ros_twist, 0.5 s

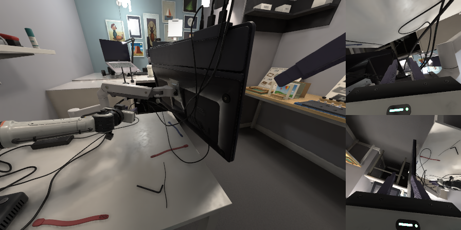R 437 -208 372, 72 21 -66, -42 89 -18, 56. L 725 317 148, 97 11 -22, -8 98 16, 42. Base. Head 7 26. Camera 161 11 400, 89 11 -44, 12 -99 0

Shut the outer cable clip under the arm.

right_twist: {linear: {x: 0.000, y: 0.000, z: 0.000}, angular: {x: 0.00, y: 0.00, z: 0.00}}
right_gripper: {position: 0.056}
left_twist: {linear: {x: 0.079, y: 0.001, z: 0.016}, angular: {x: -0.14, y: 0.00, z: 0.02}}
left_gripper: {position: 0.042}
cmd_vel: {linear: {x: 0.000, y: 0.000}, angular: {z: 0.000}}
head: {pan: 0.00, tilt: 0.00}
